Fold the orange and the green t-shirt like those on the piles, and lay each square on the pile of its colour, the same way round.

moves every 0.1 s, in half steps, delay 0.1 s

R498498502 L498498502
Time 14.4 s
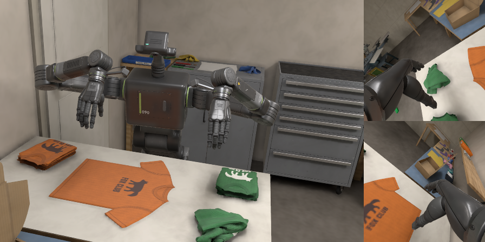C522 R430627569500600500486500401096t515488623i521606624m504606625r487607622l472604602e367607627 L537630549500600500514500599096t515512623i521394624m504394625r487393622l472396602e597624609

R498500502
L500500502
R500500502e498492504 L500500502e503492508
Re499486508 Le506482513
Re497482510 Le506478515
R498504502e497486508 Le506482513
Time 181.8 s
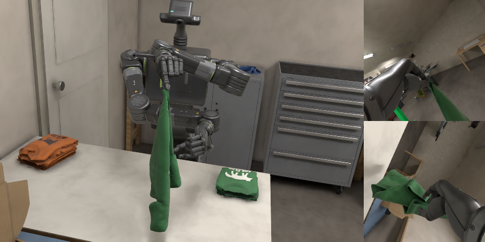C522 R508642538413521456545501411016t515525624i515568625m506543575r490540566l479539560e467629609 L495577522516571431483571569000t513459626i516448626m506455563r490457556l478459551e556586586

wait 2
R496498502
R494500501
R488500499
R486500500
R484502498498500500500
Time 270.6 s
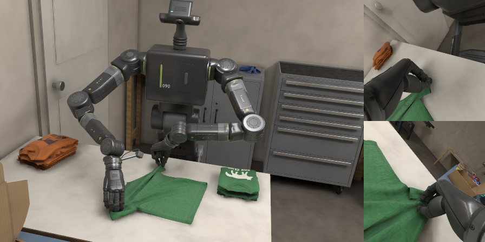C522 R456700537504599488522488403018t517528626i521560625m504561625r487561622l473563609e402635626 L492698622500600499575500433000t514462625i523451625m506450626r490457556l478458551e584639601

R499476476506508501500t499503499
R497466488504508502500t501499500
R495460495502506502500t501497501
R496462498502506502500t501497501
R496464498502504502500
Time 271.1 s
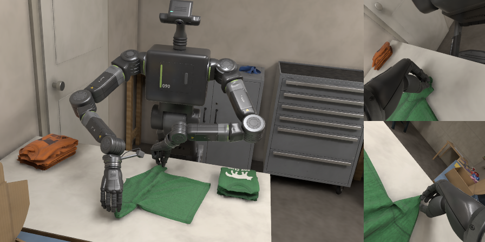C522 R455696532501600493516493402010t514536624i521560625m504561625r487561622l473563609e405631621 L492698623500600500574500433000t514462625i523451625m506449626r490457556l478458551e584640601

R498470500502504500500
R498476500502502500500
R498482500502502500500
hold
R500496502
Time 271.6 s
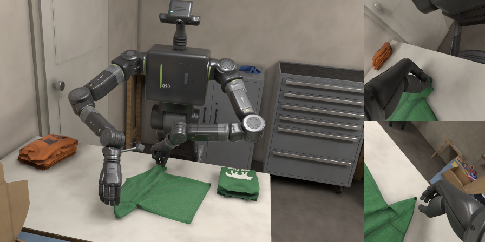C522 R454688531501600495512495401012t515534624i521560625m504561625r487561622l473563609e404628621 L492698623500600500574500433000t514462625i523451625m506449626r490457556l478458551e584640601

hold
hold
L500504502
L500510504
L502510504
hold
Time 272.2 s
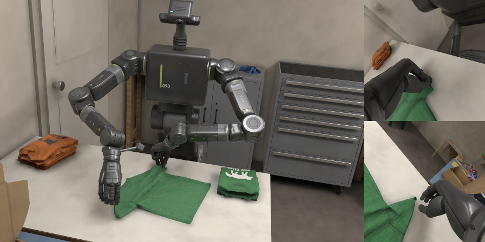C522 R454688531501600495512495401012t515534624i521560625m504561625r487561622l473563609e404628621 L492700623500600500574500433000t514462625i523451625m506449626r490457556l478458551e584640601

hold
hold
hold
Lt505465483i497515493m499516490r500501501
Lt503483492i500500499m500503495r500501502l501501503
Lt502506499i502487501m501486499r500501505l501503505
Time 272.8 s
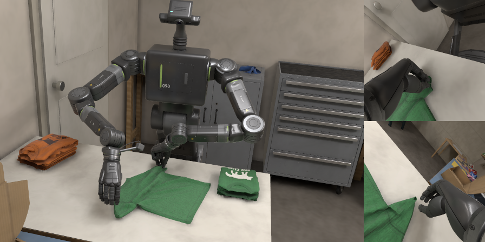C522 R454688531501600495512495401012t515534624i521560625m504561625r487561622l473563609e404628621 L492700623500600500574500433000t513462625i521450626m506450626r490457556l478458551e584640602

Lt502516499i503482500m501480500r500502506l501502507
Lt501520500i501482500m500480500r500501504
Lt500514500i500487499m500489500
Lt500505500i500494499m500497500r500500502l500500502
hold
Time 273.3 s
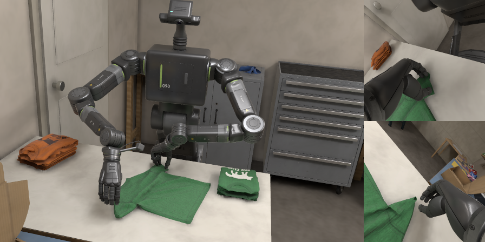C522 R454688531501600495512495401012t515534624i521560625m504561625r487561622l473563609e404628620 L492700623500600500574500433035t515478624i524429625m506427625r490459562l479461558e584640602

Li500501500r500500502
Li500501500r500500502
hold
Lr500501501
Lr500501501
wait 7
L500478500
L502458496500496500500
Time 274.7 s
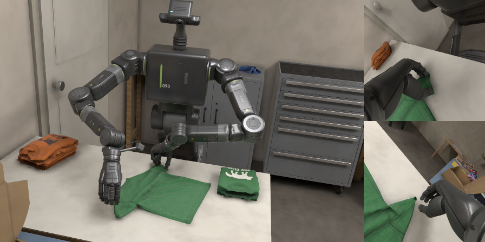C522 R454688531501600495512495401012t515534625i521560625m504561625r487561622l473563609e404628620 L492700623500600500574500433034t515478624i524429625m506428625r490460566l479461559e584640602

L505444491500488502500
L508440487500480502500
L516440480500472500500
L525446471500468500500e542466501
L532452464500466500500
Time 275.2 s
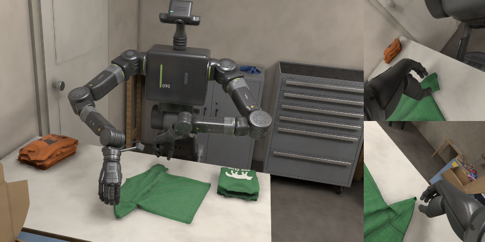C522 R454688531501600495512495401012t515534624i521560625m504561625r487561622l473563609e404628621 L495686619500600500584500446034t515478624i524429625m506428625r490460566l479461559e589635601

L537456459500464500500
L541462455500464500500
L545470452500466500500
L545476452500466500500
L542482451500466500500
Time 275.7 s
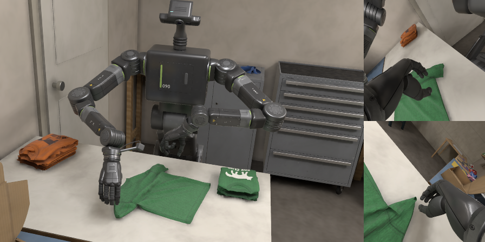C522 R454688531501600495512495401012t515534624i521560625m504561625r487561622l473563609e404628620 L505676607499600500597501475034t515478624i524429625m506428625r490460566l479461559e604627605

L540486449500466500500
L540488449500466500500
L540488449500466500500
L542490445498464502500
L541490443498464502500
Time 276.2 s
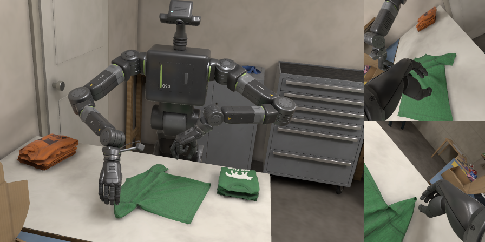C522 R454688531501600495512495401012t515534624i521560625m504561625r487561622l473563609e404628620 L516673593499600500600501507034t515478624i524429625m506428625r490460566l479461559e614622612

L541490443498466502500
L543490438498466500500
L543492436498466500500
L544492434500466502500
L546494432500466502500
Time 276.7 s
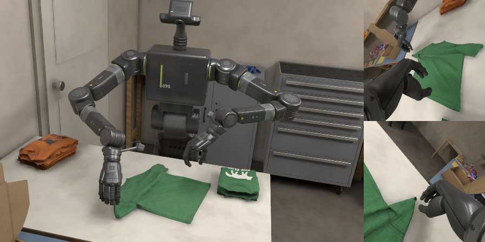C522 R454688531501600495512495401012t515534624i521560625m504561625r487561622l473563609e404628620 L527671577497600498593503537034t515478624i524429625m506428625r490460566l479461559e621619618

L548494430498464500500e509486507
L546494430498464500500
L546494428498466502500
L548496428498466502500
L546496430498468500500
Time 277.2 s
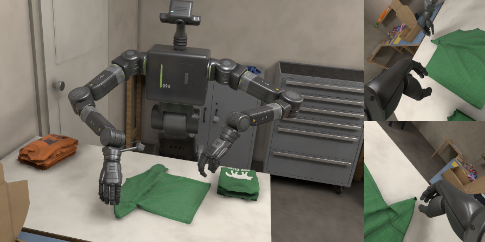C522 R454688531501600495512495401012t515534625i521560625m504561625r487561622l473563609e404628620 L540670557496600497576505564034t515478624i524429625m506428625r490460566l479461559e623616620

L539496439498472500500
L529496454500480500500
L520498467500486500500
L508496485
hold
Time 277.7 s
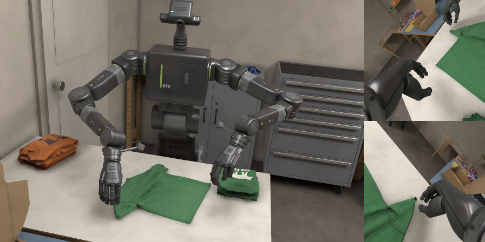C522 R454688531501600495512495401012t515534624i521560625m504561625r487561622l473563609e404628621 L548670544496600497562505578034t515478624i524429625m506428625r490460566l479461559e622617618

L498496502
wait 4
L496498502
hold
hold
hold
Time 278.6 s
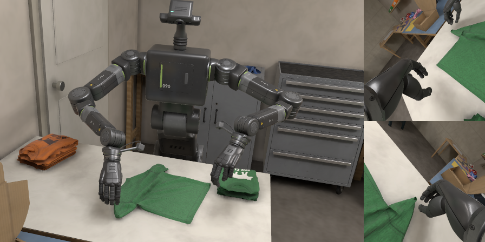C522 R454688531501600495512495401012t515534624i521560625m504561625r487561622l473563609e404628621 L548670544496600496562505578034t515478624i524429625m506428625r490460566l479461559e622617618

R501496508t500494500i500505500m500505500r500505500l500505500 L497496504t500506500i500493500m500494500
R502496516500502500500t500489500i500511500m500510500r500509500l500509500 L493496507t500511500i500488500m500489500
R503496526t500484500i500516500m500513500r500512500l499514500 L491498509500498500500t500516500i500483500m500484500
R506496532500504500500t500482500i500518500m500514500r500515500l500517500 L487498512t500518500i500483500m500483500
R506494534500504500500t500481500i500518500m500516500r500519500l500519499 L485500512i500488500
R506494535500504500500t500481500i500518500m500518500r500516501l501517498 L485500512500498498500
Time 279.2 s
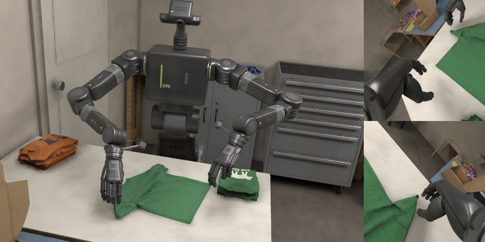C522 R455688535500600495511495401041t515519625i521576625m504574625r487573622l472577610e402629622 L546670545496600496561505579066t515493625i524412625m507412626r490460566l479461559e622617618

R507496537502504500500t500482500i500515500m500520500r500517500l500515496e485498510 L485500512
R507496539502504500500t501482499i500514500m500520500r500518499l500513494 L483500512m500499500
R509494537502506500500t501487498i500511499m500516500r500513499l500510495 L483502512
R507496537r500509499 L484504514500498500500
R509496537500504500500i500505499r500506500 L484504514502498500500
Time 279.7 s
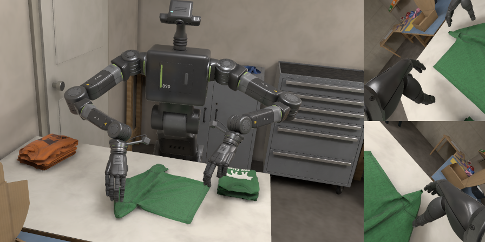C522 R457687544500600496507496400093t515492624i521599626m504601626r487599622l472599605e398629626 L543670548497600496561505579080t515501624i524406625m507406625r490460566l479461559e621619617

R507496537500506500500r500504500 L483504512
R507496539502506500500 L481506512
R507496537502506500500 L483508512500498498500
R509496537502506500500 L482508514e493502493
R509496537 L482510514500498500500
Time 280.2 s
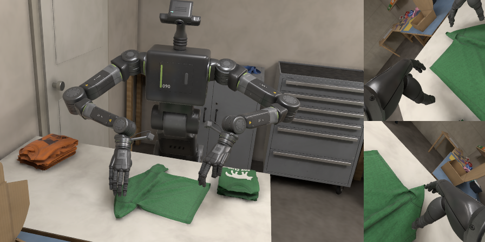C522 R459686554500600497501497400096t515488623i521606624m504607626r487607622l472604603e396631629 L538672551498600497560503580080t515501624i524406625m507406625r490460566l479461559e619620616

R509498537502506500500 L481512512502498500500
R507498537502508502500e497502504 L480514515
R509496537502508502500e497500504 L480514515500498498500
R509496537500506500500e497504506 L478516515500498498500
R509498537500506500500e499508506 L478518515502498498500
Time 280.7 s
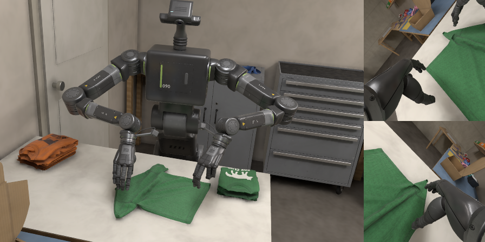C522 R462686564500600498495498400096t515488623i521606624m504607626r487607622l472604602e395632631 L533676554499600498558502581080t515501624i524406625m507406625r490460566l479461559e616622614

R509500537502508500500e500508504 L476522515502498500500
R508498533502510500500 L477524513500496500500
R508498529502510500500 L477526513500496498500
R507500525502508500500 L477524513
R507504521502506500500 L479526513
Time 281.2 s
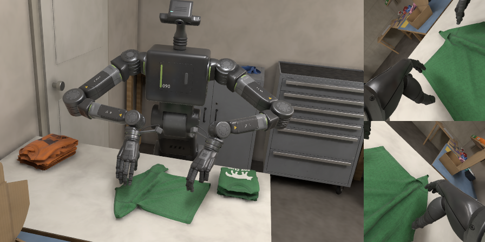C522 R464686572500600499488499401096t515488623i521606624m504607626r487607622l472604602e395634632 L527683557500600499556501583080t515501624i524406625m507406625r490460566l479461559e612627612

R506514517500504500500 L481530510502500500500
R504524516500504500500 L483530508
R501530512500504500500 L485530508500500500500
R501530510500504500500 L487532508
R503528508 L489530507
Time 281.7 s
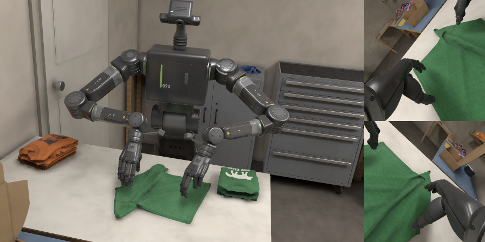C522 R465690576500600500483500401096t515488623i521606624m504607626r487607622l472604602e397638633 L523691559500600500556500583080t515501624i524406625m507406625r490460566l479461559e608632611

R503526506500502500500 L491526505
R500520504500502500500 L494518503
R500512504500502500500 L494512503
hold
R500500502
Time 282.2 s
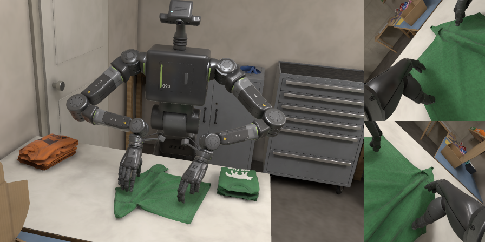C522 R466697577500600500481500402096t515488623i521606624m504607626r487607622l472604602e398641635 L521697560500600500556500583080t515501624i524406625m507406625r490460566l479461559e606636612

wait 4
R498498502
hold
L502498502
hold
L500498502
hold
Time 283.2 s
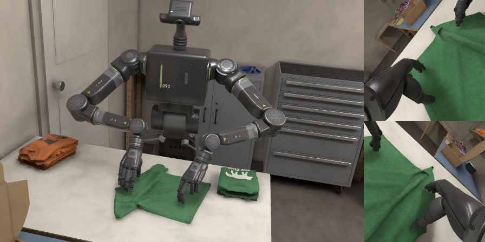C522 R466697578500600500481500402096t515488623i521606624m504607626r487607622l472604602e398641635 L521697560500600500556500583080t515501624i524406625m507406625r490460566l479461559e606636612

hold
R498502500 L498502500
R500514500 L498510500
R500520500 L498516502
R500514502 L500512502
R500504502 L500506502
R500502502 L500502502
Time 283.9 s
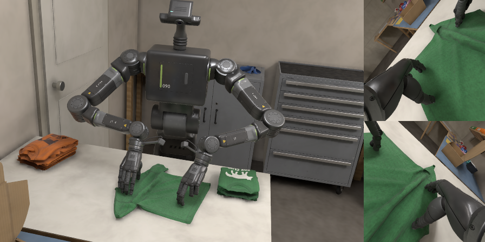C522 R466700577500600500481500402096t515488623i521606624m504607626r487607622l472604602e399643635 L521700560500600500556500583080t515501624i524406625m507406625r490460566l479461559e605637612

L498502502
R500502502 L498502502
R500502500 L500502502
R498502500 L500502502
R498502502 L500502502
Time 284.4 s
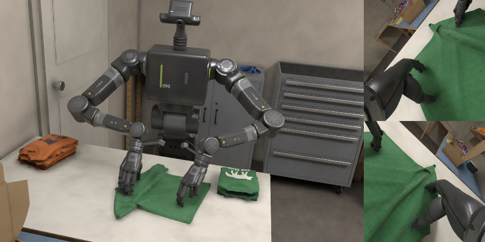C522 R466701577500600500481500402096t515488623i521606624m504607626r487607622l472604602e399643635 L520701560500600500556500583080t515501624i524406625m507406625r490460566l479461559e605638612

hold
Rm500499500
hold
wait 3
R496500502
R495500505 L500502500
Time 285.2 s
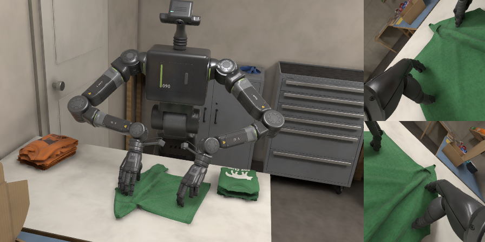C522 R466701577500600499481499402096t515488623i521606624m504607625r487607622l472604602e399643636 L520701560500600499556501583080t515501624i524406625m506406625r490460566l479461559e605638613

R491502507
R487502510m499498500 Lm499500500
R485502510 L498502500
R483500510
R483502508 L498502498
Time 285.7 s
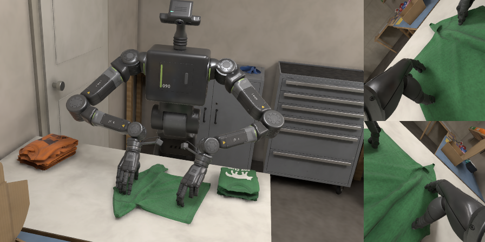C522 R463701579500600499481499402096t516488623i521606624m504607625r487607622l472604602e397643638 L520701560500600499556501583080t515501624i524406625m506406625r490460566l479461559e605638612

R483502506t499500500 L496502497t500499500
R482502504 L496502497m500498500
R480502504t499500500 L494500497
R480502502m499498501 L491502495m501498500
R480502500 L489502495m501498501
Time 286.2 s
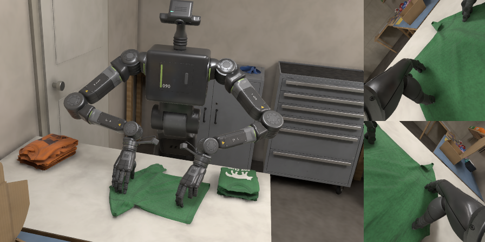C522 R459701580500600499481499402096t515488623i521606624m504606625r487607622l472604602e393642641 L519701559500600499556500583080t515501624i524406625m506406625r490460566l479461559e604638612

R480502498 L489500493
R479502496 L487502494
R481502494 L487502492
R481502492 L485502492
R483502492m499500501 L487502492
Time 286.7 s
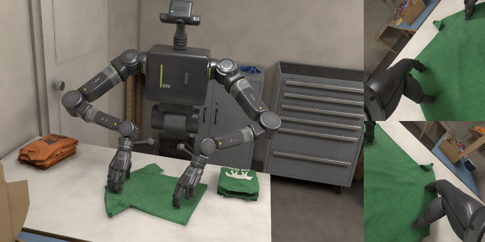C522 R454701579500600499481499402096t515488623i521606624m504605625r487607622l472604602e390640643 L516701557500600499556501583080t515501624i524406625m506406625r490460566l479461559e601639610

R487502494 L487502494
R489502495 L491502495
R492502497 L494502497
Rm500501500
R498502498
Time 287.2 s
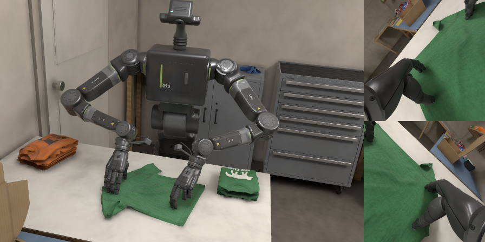C522 R451701578500600499481499402096t515488623i521606624m504606626r487607622l472604602e389639644 L514701556500600499556501583080t515501624i524406625m506406625r490460566l479461559e599640609

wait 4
Rm500501500
hold
Lt500499501
Rm499501500
hold
hold
Rm500501500 Lt500501500i500502500m500500501
Lt500496500i500504500m500503500r500500499l500500499
Lt500491501i500506501m500505500r500500497l500500497
Lt501488501i500507501m500507500l501500497
Lt500493500r500500497
Lt501496500i500502500m500503500r500500497l501499498
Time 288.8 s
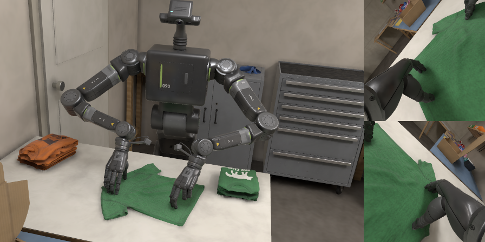C522 R451701578500600499481499402096t515488623i521606624m504607625r487607622l472604602e389639643 L514701556500600499556500583070t515495626i524411626m506409625r490460564l479461557e598640609

L500504500t500500499l500500498
Li500501500r500500497l500500498
Lt500502500r500499498l500499499
R500502502 Lt500501500m500501500r499499500l500499500
R501502506 Lr499499502l500500501
R501502508 Lt500501499l500501502
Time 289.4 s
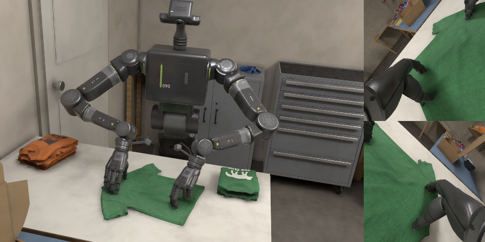C522 R451701578500600499481499402096t515488623i521606624m504607625r487607622l472604602e389639644 L514701556500600499556500583066t515494625i524414626m506412625r490459560l479460554e598640609

R501500510m500499501 Lr500500502l500501502
R501500512t501500500 Lr500500502l500501502
R501502512m500497501 Li500501499m500501500r500500502
Rm500496501 Lr500500502l501500501
R502502504m500495501 Ll501500501
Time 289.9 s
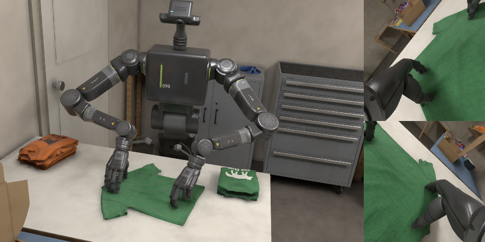C522 R452701580500600499481499402096t515488623i521606624m504609625r487607622l472604602e389639645 L513701556500600499556501583066t515495624i524414626m506413625r490459563l478461557e598640609

Lt500499500i500502500m500502500
Rm500494501 L502502502
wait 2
Rt500499499
Rm500495500 Lt500499500r500500501l500500501
R502494504 L502494502
R502484504t499500500 L502484502
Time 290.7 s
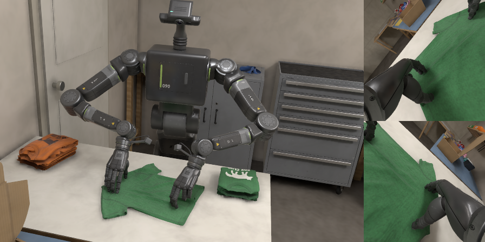C522 R452701580500600499481499402096t515488623i521606624m504607625r487607622l472604602e389639645 L513701556500600499556501583065t515494624i524415625m506414625r490459564l479461558e598640609

R500476500t500500501m500497501 L502474502i500501500m500501500
R500472500m500502500 L502472502i500497500m500498500r500500501l500500501
R500472500m500504500 L502474502t500505500i500491500m500493500
R502474500 L502476504t500507500i500490500m500491500
R500484502 L500482502
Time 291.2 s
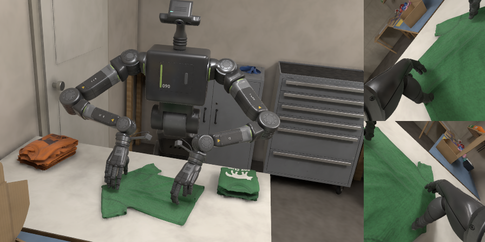C522 R452696581500600500481500402096t515487623i521606624m504604625r487607622l472604602e388637644 L514696556500600500556500583067t515494624i524413625m506412625r490459566l478461560e599638608

R500492502
hold
hold
hold
R500494496t500505501i500491501m500495500r500495500l500496502 L502494498t500493500i500506500m500505500
R499490488t500510501i500485501m500490500r500489500l500492504 L501490494500498502500t500488500i500512500m500511500
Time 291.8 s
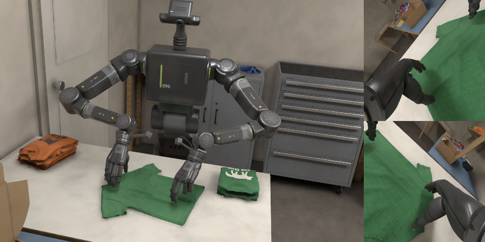C522 R452694581500600500481500402096t515488623i521606624m504606625r487607622l472604602e387637644 L514694556500600500556500583080t515501624i524406625m506406625r490459566l478461560e600637608

R498484480t500512501i500485501m500488500r500488500l500490505 L501486488t500487500i500513500m500512500
R499480474t500514500i500488500m500488500r500488500l500490504 L500486484500498500500t500488500i500513500m500512500
R498478468t500513500i500488500m500488500r500488500l500488502 L502484480498496500500t500489500i500512500m500512500
R498480466t499513500i500488500m500488500r500488500l500489501 L502484480t500490500i500512500m500512500
R496480464t500514500i500488500m500488500r500488500l500489500e506484479 L502484480500496500500t500491500i500505500m500511500
